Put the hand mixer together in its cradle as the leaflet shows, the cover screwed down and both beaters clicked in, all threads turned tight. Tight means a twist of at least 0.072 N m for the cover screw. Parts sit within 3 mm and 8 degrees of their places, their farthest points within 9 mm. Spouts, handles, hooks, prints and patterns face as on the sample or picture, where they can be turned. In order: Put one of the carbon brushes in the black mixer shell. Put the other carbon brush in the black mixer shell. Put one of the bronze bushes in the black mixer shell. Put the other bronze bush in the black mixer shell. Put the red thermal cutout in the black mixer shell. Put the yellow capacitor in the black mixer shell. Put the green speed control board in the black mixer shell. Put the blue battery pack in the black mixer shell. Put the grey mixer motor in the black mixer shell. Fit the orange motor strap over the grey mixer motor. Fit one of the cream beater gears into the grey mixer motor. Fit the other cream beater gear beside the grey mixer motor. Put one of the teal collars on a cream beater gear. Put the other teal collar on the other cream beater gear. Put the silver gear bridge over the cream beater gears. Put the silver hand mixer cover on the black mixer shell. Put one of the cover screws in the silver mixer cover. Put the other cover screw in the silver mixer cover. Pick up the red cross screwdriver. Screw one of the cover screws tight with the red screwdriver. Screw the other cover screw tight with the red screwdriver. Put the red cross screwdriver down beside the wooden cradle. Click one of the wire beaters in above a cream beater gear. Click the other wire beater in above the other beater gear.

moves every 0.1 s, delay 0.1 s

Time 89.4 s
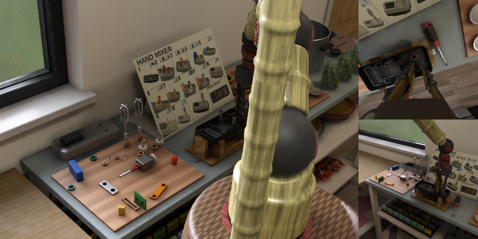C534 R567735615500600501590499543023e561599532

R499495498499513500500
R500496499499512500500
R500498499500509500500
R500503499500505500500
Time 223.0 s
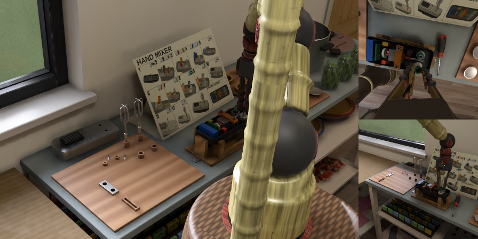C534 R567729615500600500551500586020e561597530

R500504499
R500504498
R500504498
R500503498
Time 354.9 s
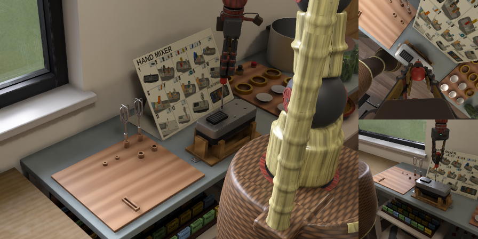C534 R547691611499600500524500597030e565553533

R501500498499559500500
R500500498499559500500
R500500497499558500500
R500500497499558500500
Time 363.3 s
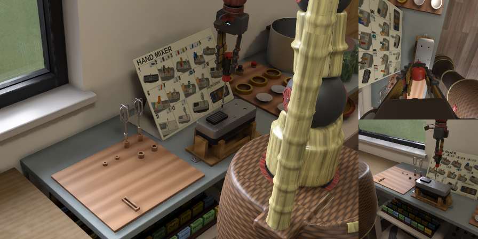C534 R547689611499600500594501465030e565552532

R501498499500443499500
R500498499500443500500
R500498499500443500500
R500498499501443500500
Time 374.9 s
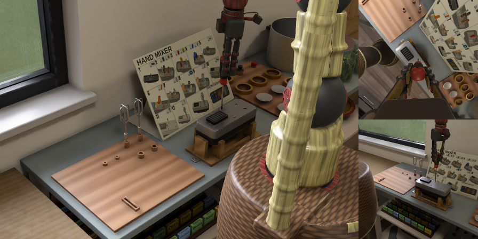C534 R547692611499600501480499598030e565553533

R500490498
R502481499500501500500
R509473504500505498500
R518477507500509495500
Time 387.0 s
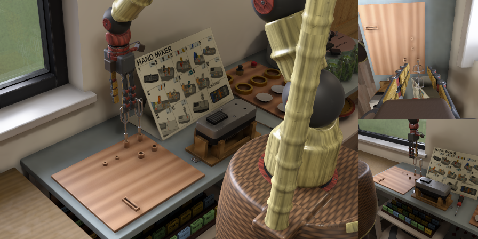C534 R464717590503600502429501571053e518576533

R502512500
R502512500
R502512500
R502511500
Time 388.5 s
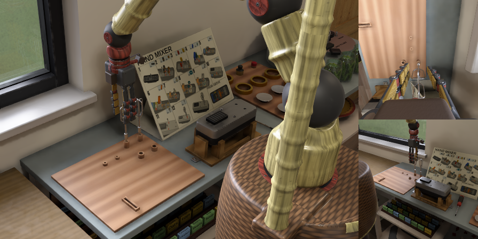C534 R464726590503600502429501571049e516582536

hold
hold
hold
hold
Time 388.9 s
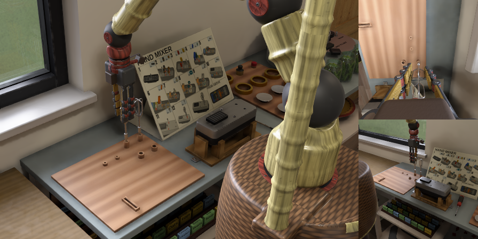C534 R464726590503600502429501571035e516582536

hold
hold
hold
R501490500
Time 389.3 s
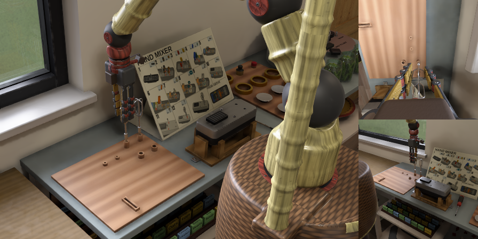C534 R464726590503600502429501571035e516582536

R503481500
R509471500
R519467499
R533468500
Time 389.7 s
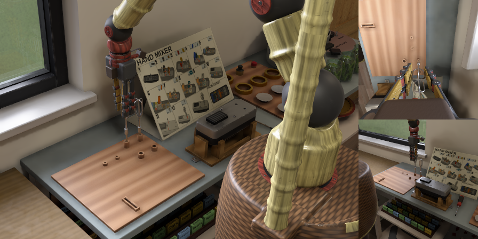C534 R466718590503600503429500571034e520574533

R546473500499500500500
R552476500
R552476501
R551477501
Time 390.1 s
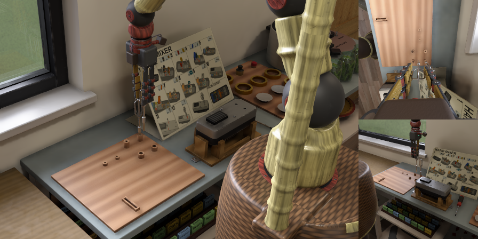C534 R485706591502600502429500571034e534562530

R551477502499500500500
R551478504
R552479508
R552482512
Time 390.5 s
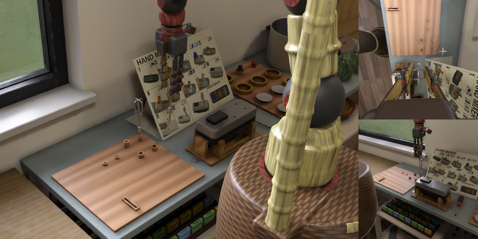C534 R507697593501600501429500571034e548554526

R551484516
R550486519500500500500
R549488522
R548490525
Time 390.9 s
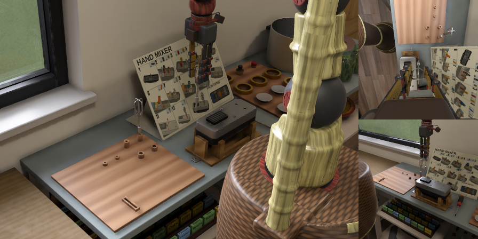C534 R528691600500600501429499571034e558551527

R547491528500500499500
R546492529
R544493528500500500500
R537497524
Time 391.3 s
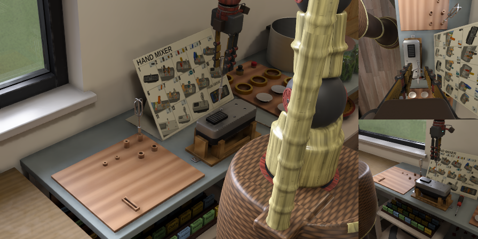C534 R546688611500600500429500571034e565552532

R529501518
R519508510
R510513505
R504516501
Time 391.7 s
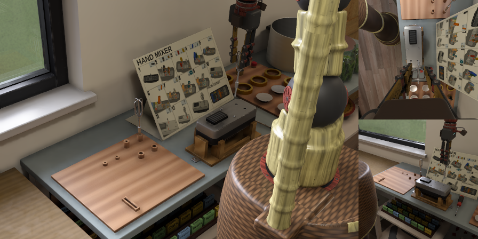C534 R559690621500600500429500570034e570556539

R501513500500500500500
R500507499
hold
hold
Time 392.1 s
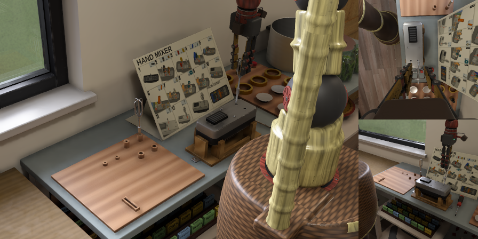C534 R559695621500600500429500570034e570558541

hold
R500498498
hold
R499498498
R499498497
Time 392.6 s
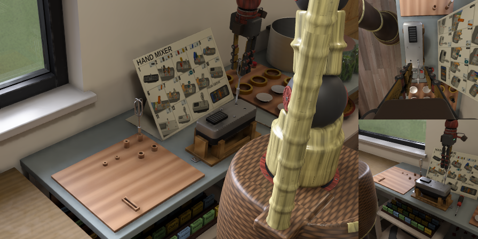C534 R559695621500600500429500570034e570558541

hold
hold
hold
hold
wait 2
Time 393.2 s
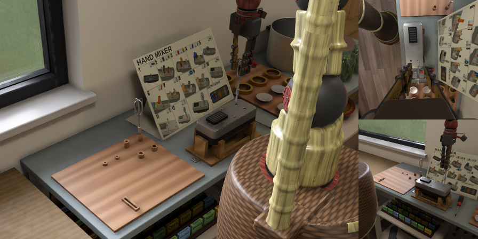C534 R559695621500600500429500570034e570558541

hold
R499499498500501501500
R499501497499502502500
R500503497499502502500
R500504498
R500504498
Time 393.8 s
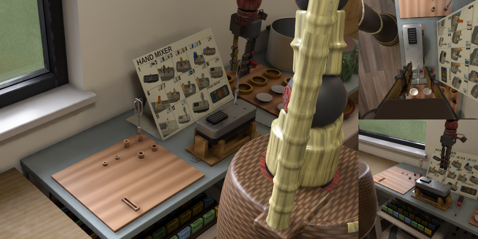C534 R559697620498600499431499572034e571559542

R500498498
hold
hold
hold
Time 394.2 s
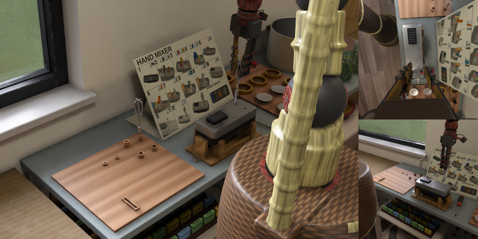C534 R559697620498600499431499572034e571559542

hold
R500498498
hold
R500496498
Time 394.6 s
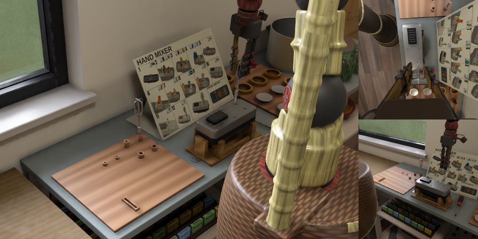C534 R559697620498600499431499572034e571559542

R500494498
hold
hold
hold
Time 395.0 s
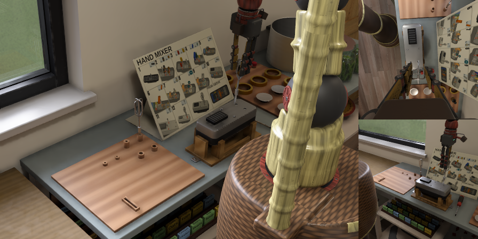C534 R559696620498600499431499572034e571558541

R500498499
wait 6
R500499498500501499500
R500500498501501498500
R500502498502500497500
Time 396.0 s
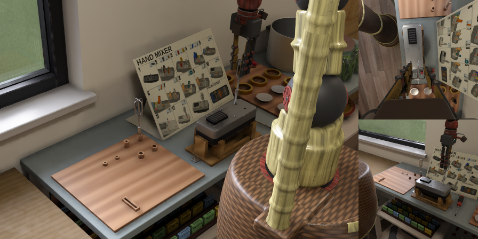C534 R559696620499600499431500573034e570558541

R500503498
R500504497
R501504498
R501504498
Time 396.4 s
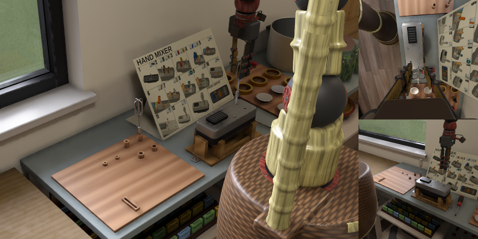C534 R559698620501600500431500572034e570559541

R500498498
hold
hold
hold
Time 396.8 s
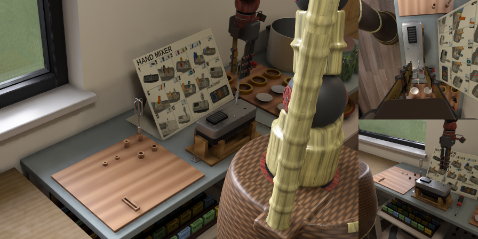C534 R559698620501600500431500572034e569559541

hold
hold
R500496498
R500495498
R500495499
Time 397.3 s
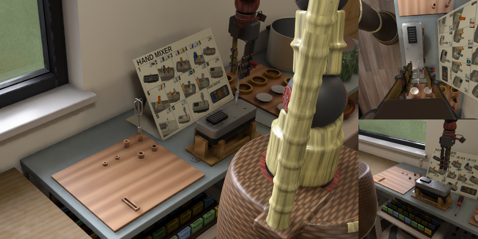C534 R559697620501600500431500572034e570559541

hold
hold
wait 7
R501499498
R501501498
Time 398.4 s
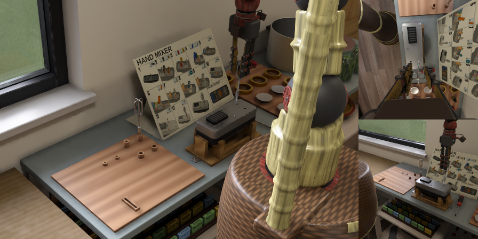C534 R559697620501600500431500572034e570559541

R501503499
R501504499
R500504499
R500504498
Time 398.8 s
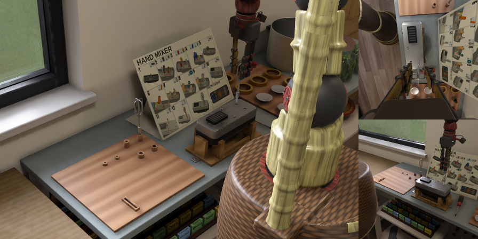C534 R559699620501600500431500572034e570560542

R500504498
R500504498
R500504498
R500503498
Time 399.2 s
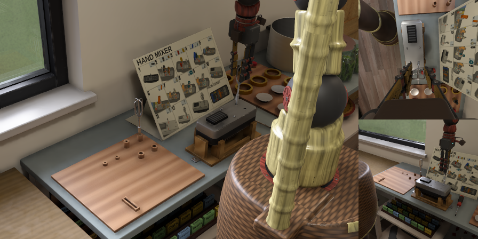C534 R559702620501600500431500572034e569561543

R500503498
R500504499
R500504499
hold
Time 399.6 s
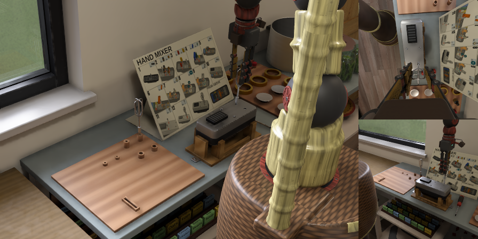C534 R559704620501600500431500572035e569562544

R500498498
hold
hold
hold
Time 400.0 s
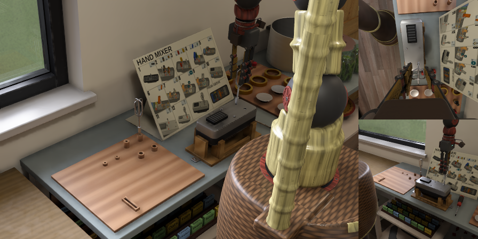C534 R559704620501600500431500572034e569562544

hold
hold
R500498498500500500510
R500498499500500500508
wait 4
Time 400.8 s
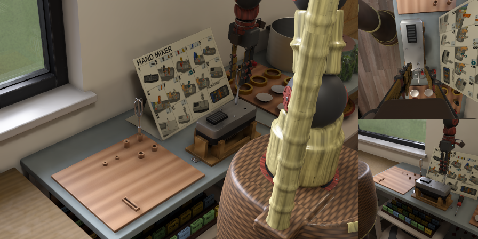C534 R559704620501600500431500572043e569562544

hold
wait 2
R500492498
R500485498
R500477498500500501500
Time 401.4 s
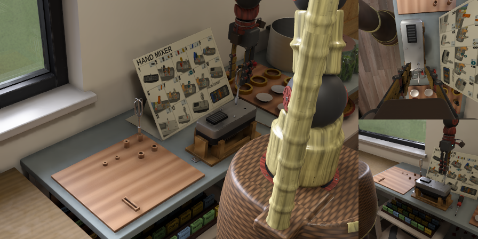C534 R559702620501600500431500572043e569560543

R501475498
R502478500
R502486501
R501493502
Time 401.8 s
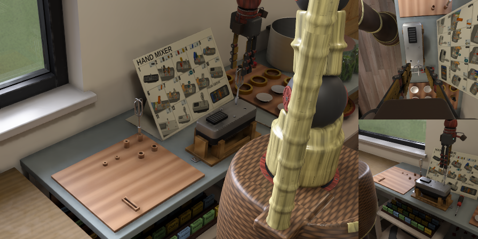C534 R560694620500600500431500572043e570557540

hold
hold
hold
hold
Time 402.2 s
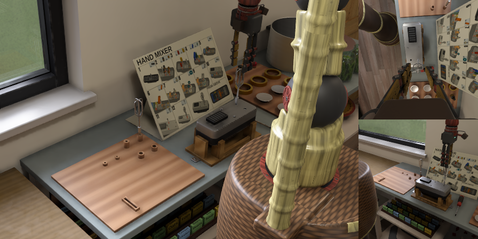C534 R560692621500600500431500572043e570557540

hold
R500498498500500500460
R500498498500500500460
R500498499500500500460
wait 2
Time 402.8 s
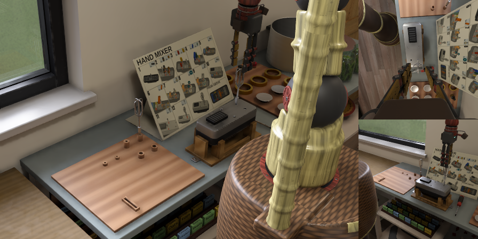C534 R560692621500600500431500572038e570557540

R500498498500500500462
hold
hold
hold
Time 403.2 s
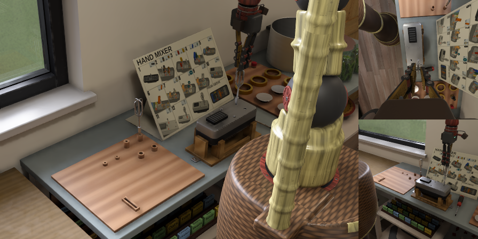C534 R560692621500600500431500572004e570557540

hold
hold
hold
R500502498
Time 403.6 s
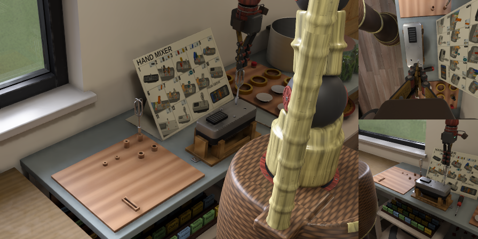C534 R560692621500600500431500572000e570557540

R500506498
R500508499
R500508499
R500511497
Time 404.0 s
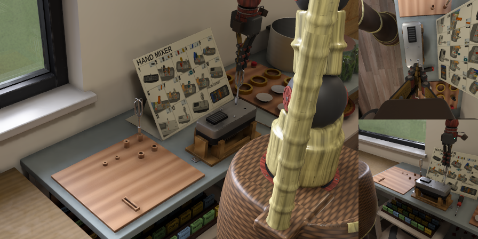C534 R560694622500600500431500572000e570558541

R500514496
R501514496
hold
hold
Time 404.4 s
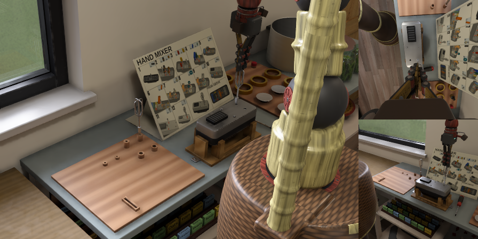C534 R560694622500600501431499572000e570559542

R500506496499501500540
R498498495499502500540
R489493495499506500540
R478488493500511501540
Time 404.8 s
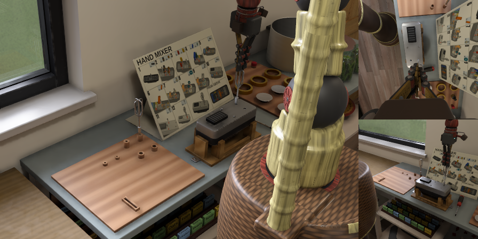C534 R558694621500600500434500575006e569558541

R470490491500516500540
R468495490500518500538
R467500491500518500500
R467501493500518501500
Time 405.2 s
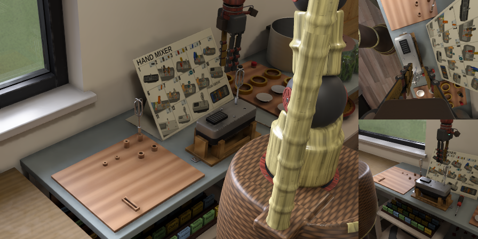C534 R544692618500600500455500589042e563557538

R467502494500518501500
R467502493500518500500
R467502492500518500500
R467502492500518501500
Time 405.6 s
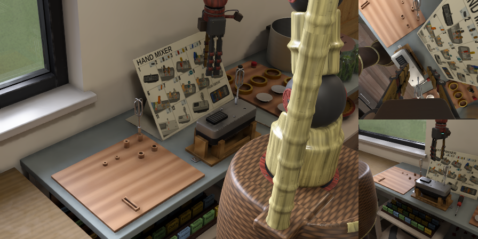C534 R530694615500600500481500598053e557558538

R467502492500518501500
R467503492500518501500
R467504492500518500500
R467505492500518500500
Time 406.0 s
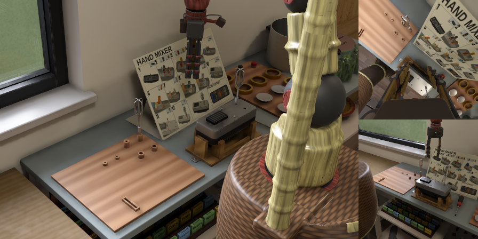C534 R516696612500600500508500600053e550560538

R466506493500518501500
R466507493500517501500
R467507492500517500500
R467507492501518500500
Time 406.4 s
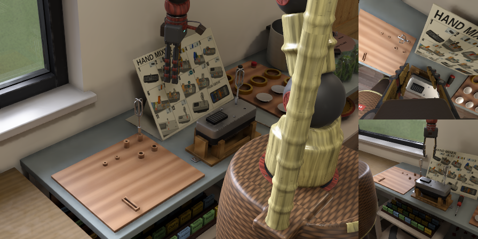C534 R501699609500600499534500594053e542563538

R467508492500518501500
R467508492500518501500
R467508493500518501500
R468508493500517501500
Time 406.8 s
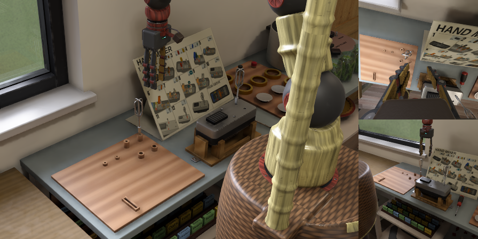C534 R486704606500600500558500581053e534568539

R472510494500515500500
R478512495501512500500
R487513496500507501500
R496512498500503501500
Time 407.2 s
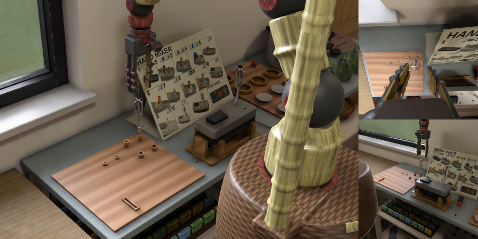C534 R476709604500600500572500570053e527573539

R501507499
hold
hold
hold
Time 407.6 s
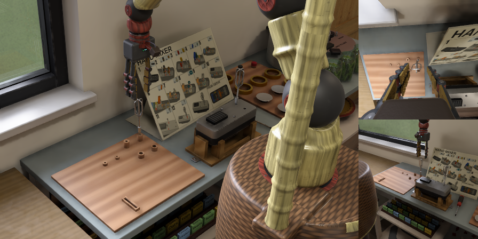C534 R476711604500600500572500569053e527574540

R500499499
hold
R501499500
hold
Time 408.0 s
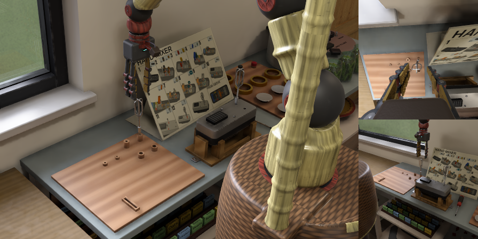C534 R476712604500600500572500569053e527575540

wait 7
R501498499
hold
hold
R501498499
hold
hold
hold
hold
hold
R498501497501499499500
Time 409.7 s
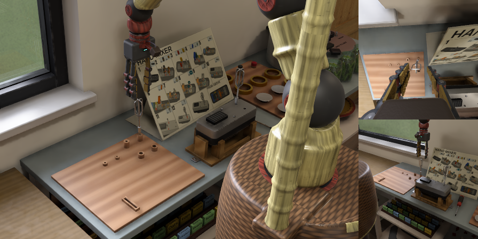C534 R476711604500600500572500569053e527574540

R495505495503498497500
R495509495503498497500
R497512497502499498500
R499513499
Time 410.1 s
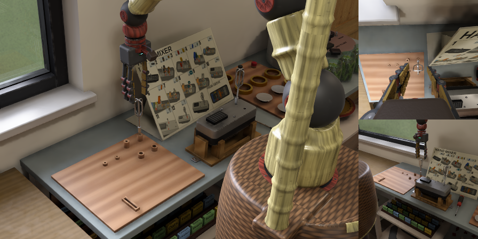C534 R474716603504600503570495571053e524577540

R501513500
R502513500500500500500
R502514499
R501512499
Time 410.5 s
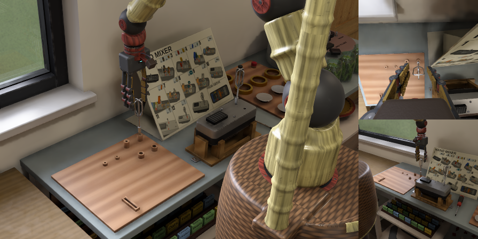C534 R474722603504600503570495571053e522581541

R502510499
R502506499
hold
hold
